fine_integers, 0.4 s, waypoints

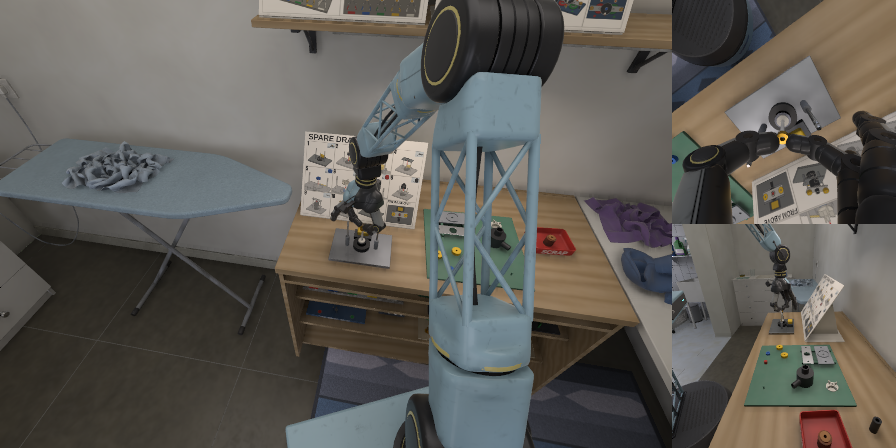R 687 -67 907, -1 0 -100, 86 51 -1, 7, tips 0 -18 158, 30 98 175, 0 13 160, -30 97 175. Camera 19 184 1639, 68 -17 -71, -24 -97 0
68747,-6735,90662,-15448,-27267,40,713,0,-1774,15836,3034,9769,17523,0,1269,16012,-3034,9709,17494

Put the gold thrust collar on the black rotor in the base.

68733,-6881,90299,-15466,-27261,33,0,0,-1367,15633,3034,9753,17531,0,696,15730,-3034,9715,17488
